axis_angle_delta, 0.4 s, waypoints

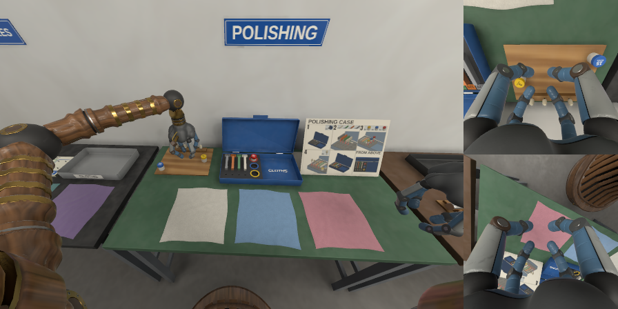R 359 -530 1080, 0 0 -100, 34 94 0, 50, tips 0 -35 179, 34 0 179, 0 34 179, -34 0 179. L 731 263 966, 1 0 -100, -71 71 -1, 45, tips 0 33 179, 32 0 179, 0 -32 179, -32 0 179. Base. Camera 119 2 1501, 75 3 -66, 4 -100 0

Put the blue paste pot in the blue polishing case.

right position: 0.0 0.1 -0.1; gripper: 5.0; index: 0.0 0.0 0.0; middle: 0.0 0.0 0.0; ring: 0.0 0.0 0.0
left position: -2.1 15.4 -1.2; rotation: 0.78 0.62 0.10 0.3; gripper: 4.5; index: 0.0 0.0 0.0; middle: 0.0 0.0 0.0; ring: 0.0 0.0 0.0
base: 0.0 0.0 0.0
